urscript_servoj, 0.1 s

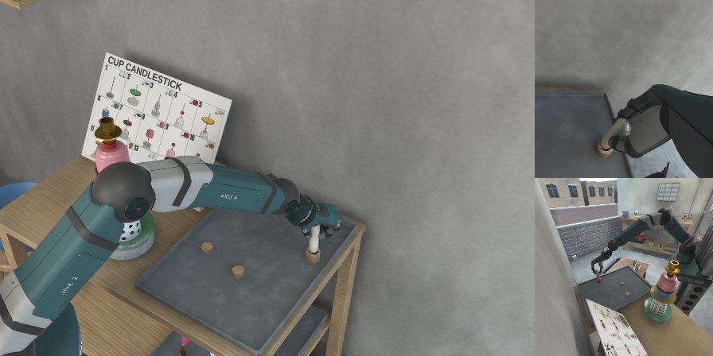R joints -30 42 82 17 25, 654 376 96, -5 27 -96, 98 17 0, 14, tips 15 29 124, 24 59 125, 7 57 125. Torso joints 501. Base. Camera 422 -650 1121, 8 76 -64, 100 -9 3
servoj([-0.5243, 0.7247, 1.4245, 0.2937, 0.4446])
rq_move(218)
set_thumb([0.015, 0.029, 0.124])
set_index([0.024, 0.059, 0.125])
set_middle([0.007, 0.057, 0.125])
set_torso([0.501])
set_base([0.000, 0.000, 0.0000])

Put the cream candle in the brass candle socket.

servoj([-0.5301, 0.6586, 1.4128, 0.3716, 0.4455])
rq_move(255)
set_thumb([0.016, 0.038, 0.122])
set_index([0.023, 0.054, 0.124])
set_middle([0.006, 0.054, 0.124])
set_base([0.000, 0.000, 0.0004])
